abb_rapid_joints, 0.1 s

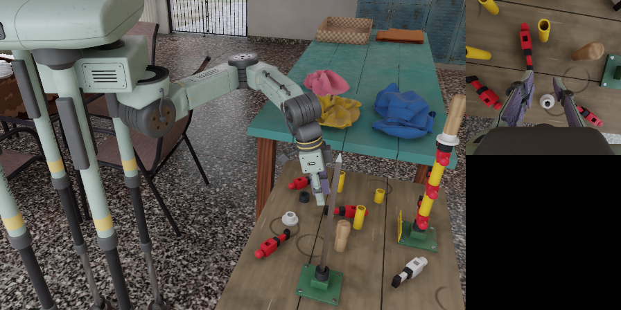R joints -51 93 85 125 -82 -85 -63, 676 -95 95, 26 -6 -96, -21 -98 0, 36. Torso joints 591. Base. Camera 463 -884 697, -2 85 -52, 100 1 -2
MoveAbsJ [-50.7,93.3,84.8,124.7,-82.0,-85.1,-62.5], vmax, fine, tool0;
g_MoveTo 36.0;
Set_torso [590.6];
Set_base [0.0,0.0,0.0];

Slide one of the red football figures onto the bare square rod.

MoveAbsJ [-50.4,92.0,86.9,118.1,-82.2,-85.8,-61.2], vmax, fine, tool0;
Set_base [-0.2,0.0,0.0];
